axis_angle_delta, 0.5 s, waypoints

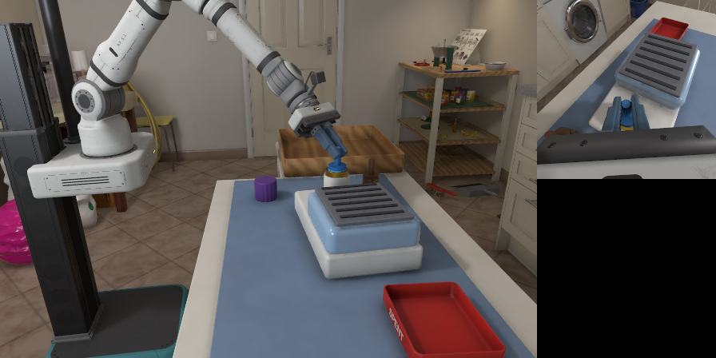R 660 -387 165, 42 -65 -64, -84 -54 0, 14. Base. Camera 417 -1227 444, 9 93 -37, 99 -12 -4

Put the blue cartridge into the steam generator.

position: -0.1 0.0 -3.3; rotation: 0.78 0.62 0.03 0.1; gripper: 0.0
